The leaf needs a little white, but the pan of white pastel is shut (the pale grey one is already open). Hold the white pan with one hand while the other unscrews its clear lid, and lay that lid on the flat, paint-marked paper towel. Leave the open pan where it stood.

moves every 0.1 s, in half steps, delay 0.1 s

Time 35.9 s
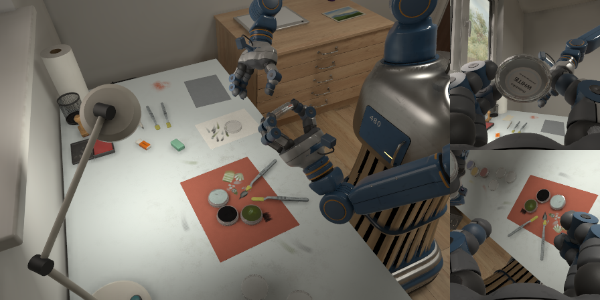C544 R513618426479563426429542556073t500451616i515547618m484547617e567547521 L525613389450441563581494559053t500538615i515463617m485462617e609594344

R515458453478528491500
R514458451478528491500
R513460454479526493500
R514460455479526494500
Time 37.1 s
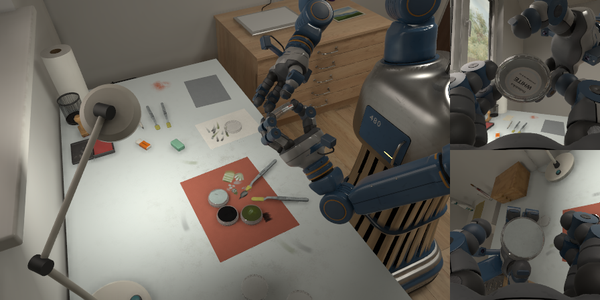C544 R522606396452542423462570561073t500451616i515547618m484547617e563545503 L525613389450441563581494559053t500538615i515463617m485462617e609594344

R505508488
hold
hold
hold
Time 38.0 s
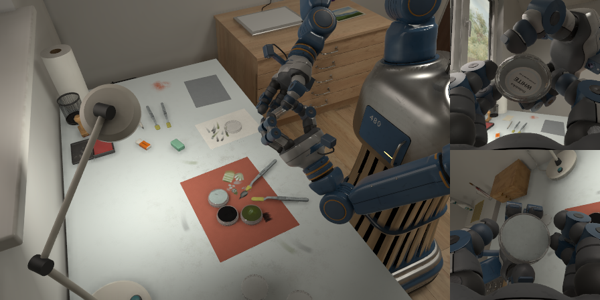C544 R523608394452542423462570561055t500461616i515538618m484540618e562546501 L525613389450441563581494559053t500538615i515463617m485462617e609594344

Rt500511496i500492497m500489497
Rt500520492i500485495m501481494
Rt500520492i500485495m501480494
Rt500522491i500485495m501475492
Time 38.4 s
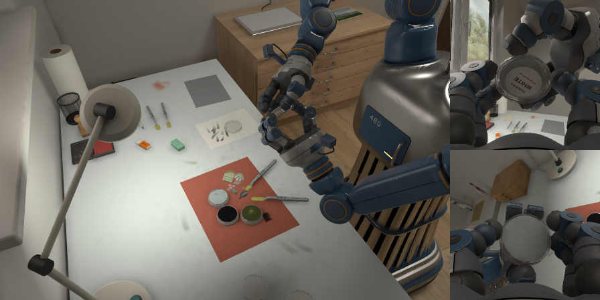C544 R522608393452542423462570561045t500466614i515527614m483540617e562546501 L525613390450441563581494559053t500538615i515463617m485462617e609594344

Rt500519493i500492498 L500498500502500499500
Rt500517495i500497500m503476494
Rt500513496i500502502m504479495 Lt500489497m503510498
Rt500510497i500504502m504481495
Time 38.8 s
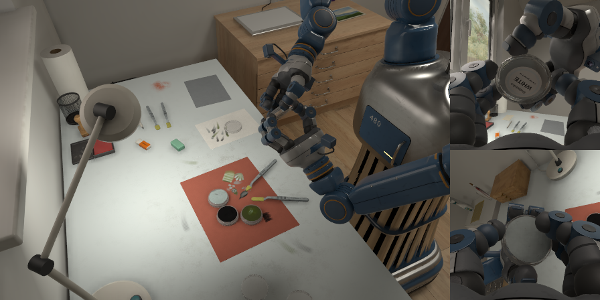C544 R523608393452542423462570561041t500467615i515520613m482541618e562546501 L525613390450441563581493559053t500538615i515463617m485462617e609594344

Rt500507498i500507502m504484496 Lt500495499i499505499m501505499
R502500504t500505499i500507502m503485497 Lt500499500i500501500m500501500
Rt500505499i500506502m503487498 Lt500501500i500499500m500499500
Rm502485497 Lt500501500i500498500m500498500
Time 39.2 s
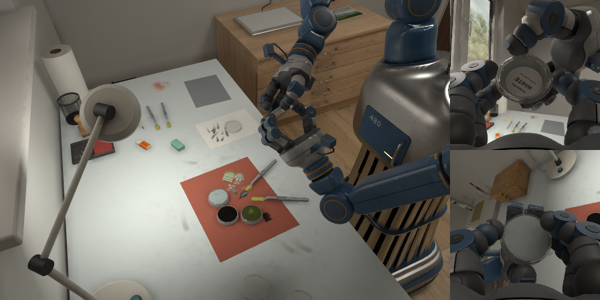C544 R523608394452542423462570561046t500465616i515527615m484540618e562546501 L525613389450441563581493559055t500540616i516462618m484462617e609594344

R500500500t500507498 Lt500502500i500497500m500498500
R500500500 Lt500502500i500497500m500497500
Rt500508498 Lt500509500i500491500m501491500
Lt500514500i500487500m501485500
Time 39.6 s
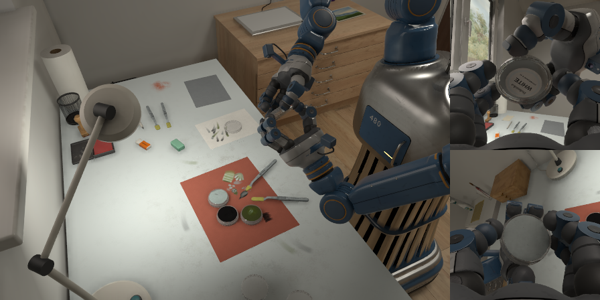C544 R522608394452542423462570561047t500465616i515528616m484540618e562546501 L525613389450440563581493559062t500543616i516459618m484458617e609594344

Lt500514500i500486500
hold
Lm500495500
hold
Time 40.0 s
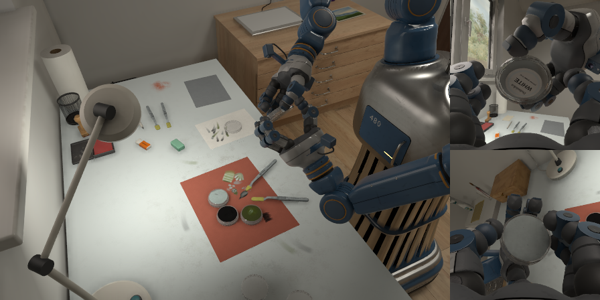C544 R522608394452542423462570561047t500465616i515528616m484540618e562546501 L525613389450440563581493559088t500556616i516446618m485445617e609594344

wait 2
L501498502
hold
R501498502
L500498500
R495492507 L503502496
R488484517 L508510489
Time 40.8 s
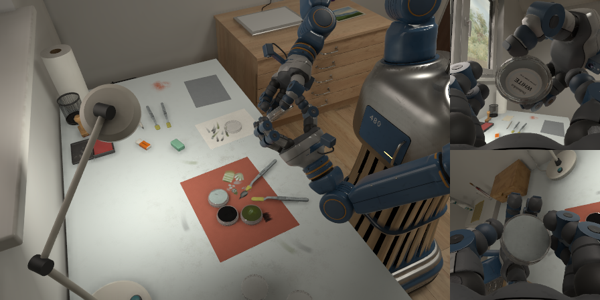C544 R522608394452542423462570561047t500465616i515528616m484540618e562546502 L525613390450440563581493559089t500557616i516445618m485444617e609594344

R476486528504502503500 L523514482
R461500535509504505500 L537510480
R450526534517508507500 L550504480
R443554525526512512500 L560500482
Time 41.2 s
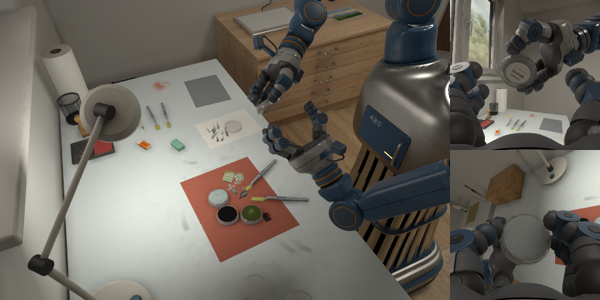C544 R514608401448545427462564567047t500465616i515528616m484540618e564544503 L533615385449441563581493559089t500557616i516445618m485444617e614593341

R441574520531514514500 L564496484
R442582517533516513500 L565494486e533472481
R442584517533516513500 L565492488e532472484
R442584517531514514500 L564492489e539474483
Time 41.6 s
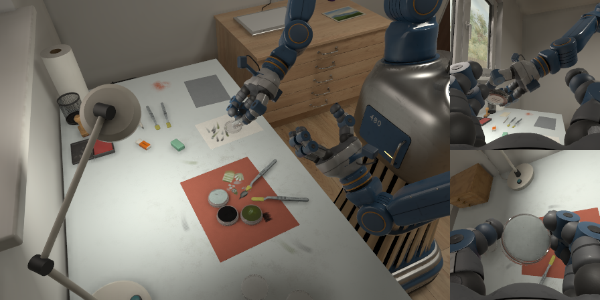C544 R501625405437555445465542583047t500465616i515528616m484540618e561546489 L547614382449441562581493559089t500557616i516445618m485444617e623587336

R442586517531516514500 L557492490
R442584517533516513500 L548492490
R442584517533516513500i500499500m503485497 L539496492
R441584516534516515500 L530496494
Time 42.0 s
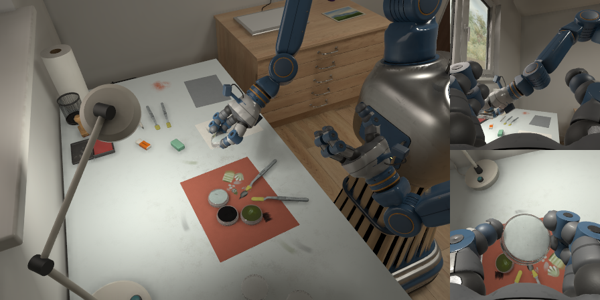C544 R488644409426559467472518594047t500465616i515528616m484540618e557557473 L557613380449441562581493559089t500557616i516445618m485444617e630583333

R441586516532514515500 L519498497
R444584517531514514500 L508498498
R448584517530514512500
R452580512526514512500t500507498i500501500m502487497
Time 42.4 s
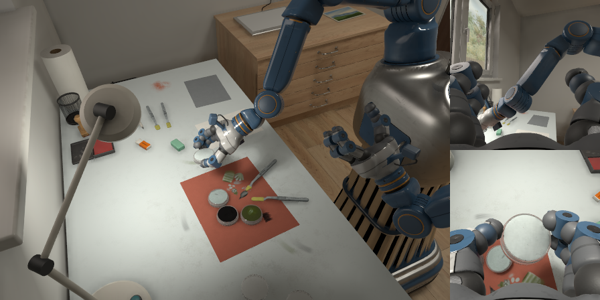C544 R475663412418556489481492598046t500465616i515528616m485540618e555576457 L560613379449441563581493559089t500557616i516445618m485444617e631582333

R463576511520512510500
R475572508517508507500t500506498
R483566506511504504500m502486497
R493560504t500507498
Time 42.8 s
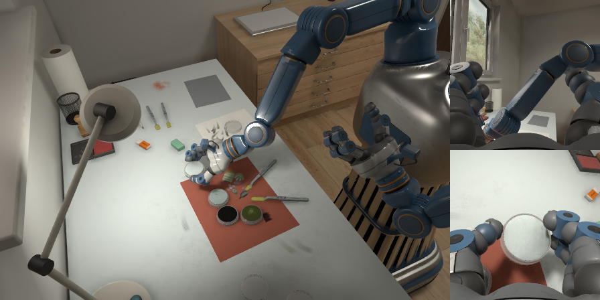C544 R468678414415552501488479597047t500465616i515528616m485540618e556596450 L560613379450441563581493559089t500557616i516445618m485444617e631582333

R499552503501502502500t500509498i500499500m502485496
R501544502
R502534499500500500500
R502524499
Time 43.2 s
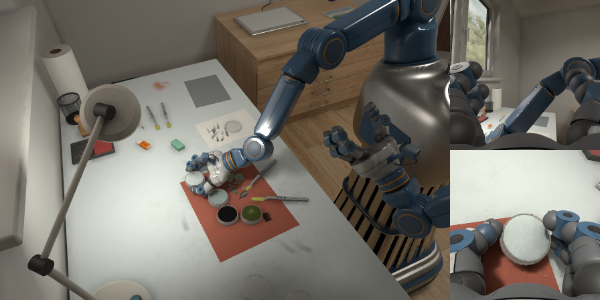C544 R468688414414552502489478597046t500465616i515528616m485540618e558608450 L560613379450441563581493559089t500557616i516445618m485444617e631582333

R501516502
R501506502t500508498m502486497
hold
Rt500507498i500501500m502487497 L501500502
hold
Rt500503499m501493499
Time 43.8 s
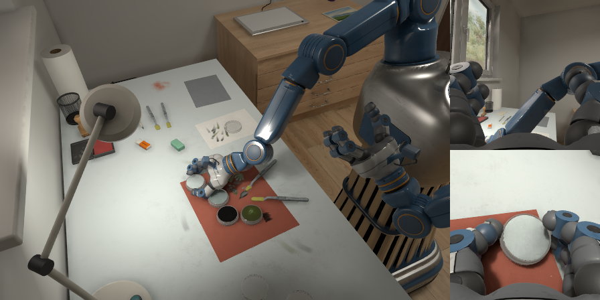C544 R468690414414552502489478597047t500465616i515528616m485540618e558610450 L560613379450440563581493559089t500557616i516445618m485444617e631582333

Rt500500501i500499500m500499500
R500498500t500499500i500501500m500501500
Rt500498500m500501500
Rt500497500i500503500m500501500
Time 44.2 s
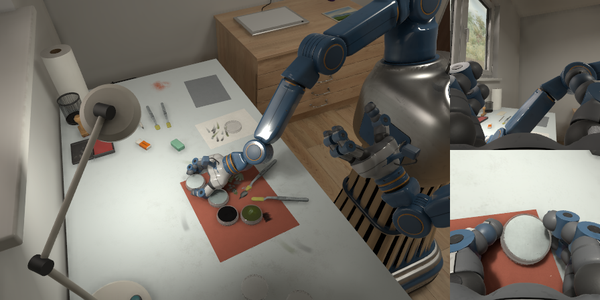C544 R468690414415552502489478597049t500464616i515528616m484542618e558610450 L560613380450440563581493559089t500557616i516445618m485444617e631582333

Rt500497500i500504500m500502500
Rt500490500i500513501m501508499
Rt500482499i500519501m501512499
Rt500479498i500518501
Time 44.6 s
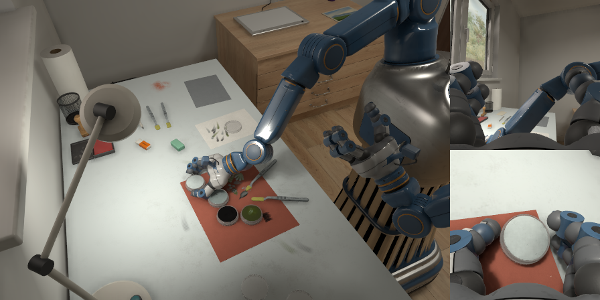C544 R468690414414552502489478597063t500457616i515538617m485547618e558610450 L560613380450440563581493559089t500557616i516445618m485444617e631582333

Rt500481498i500513500m500506499
Rt500485498m500501500
Ri500504500
hold
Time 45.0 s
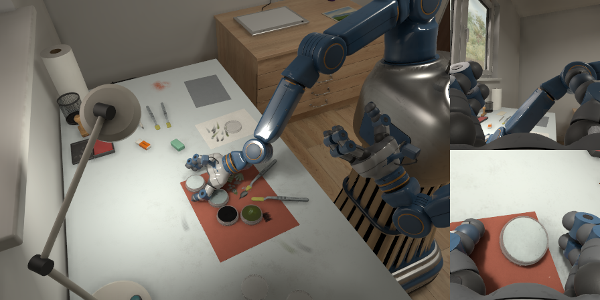C544 R467689414414551502489479597087t500442615i515550617m485552617e558609450 L560613380450440563581493559089t500557616i516445618m485444617e631582333

Rt500496500
Rt500497500
R504504498t500499501
R504494498t500500501
R504476498t500501501
R507450501t500504501
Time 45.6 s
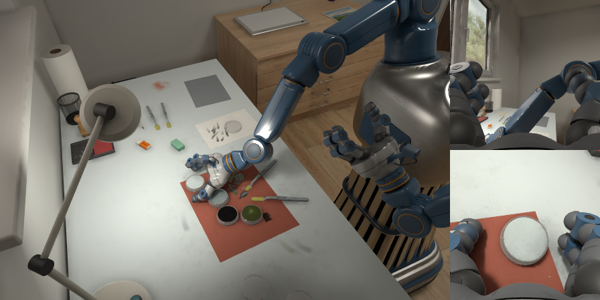C544 R468688414415552502489479597088t500441615i515551617m485552618e557606450 L560613379450440563581493559089t500557616i516445618m485444617e631582333

R521432501t500505500
R538424501t500505500
R552422501
R558424500
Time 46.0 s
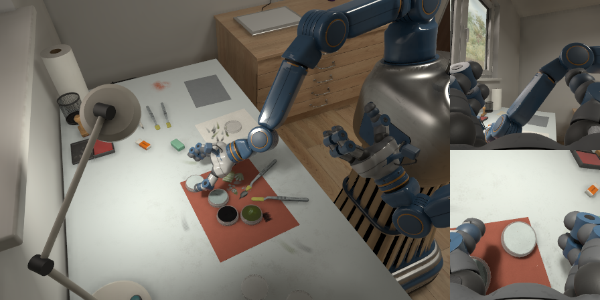C544 R474674414414552502489478597084t500445616i515551617m485552618e557585450 L560613379450440563581493559089t500557616i516445618m485444617e631582333

R561430501
R552440501
R540454500
R525472501
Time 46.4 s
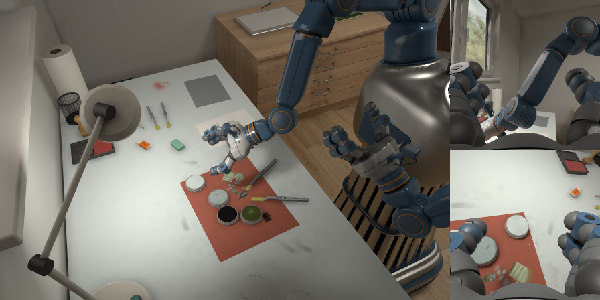C544 R485660414414552501488478597082t500446616i515551617m485552618e560569452 L560613379450440563581493559089t500557616i516445618m485444617e631582333

R512488501
hold
hold
hold
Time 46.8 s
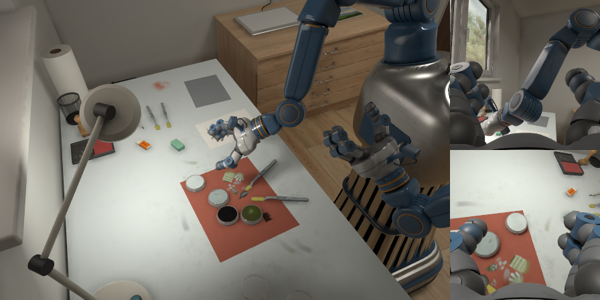C544 R488657414415552502489478597082t500446616i515551617m485552618e561567452 L560613379450440563581493559089t500557616i516445618m485444617e631582333

hold
hold
hold
hold
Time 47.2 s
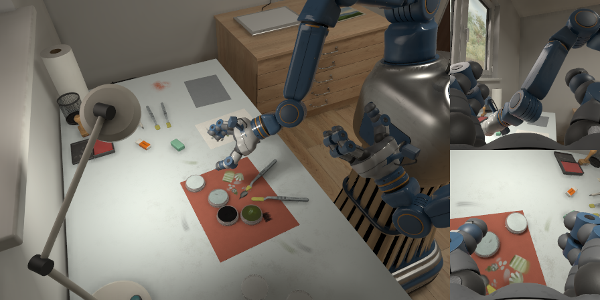C544 R488657414415552502489478597082t500446616i515551617m485552618e561567452 L560613380450440563581493559089t500557616i516445618m485444617e631582333

hold
hold
hold
hold
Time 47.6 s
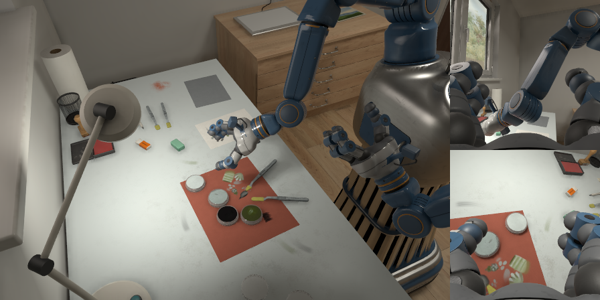C544 R488657414415552502489478597082t500446616i515551617m485552618e561567452 L560613379450440563581493559089t500557616i516445618m485444617e631582333

done
